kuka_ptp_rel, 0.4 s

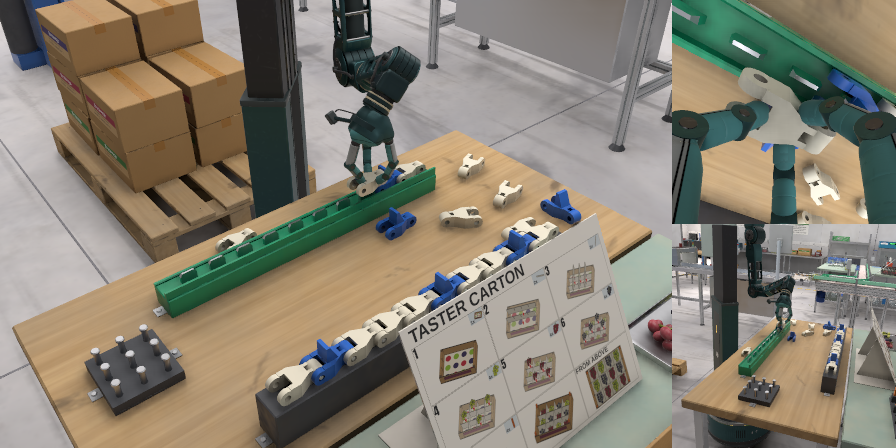R joints 62 -2 121 -42 -102 -120, 147 -290 120, -4 -3 -100, 73 68 -4, 27, tips 0 -21 152, 19 11 152, -19 11 152. Torso joints 811. Base. Camera 262 -1548 921, -12 80 -59, 99 13 -4

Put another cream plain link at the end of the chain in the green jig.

PTP_REL {A1 0.98, A2 -3.63, A3 2.66, A4 1.14, A5 1.65, A6 0.31}
GRIP(12.2)
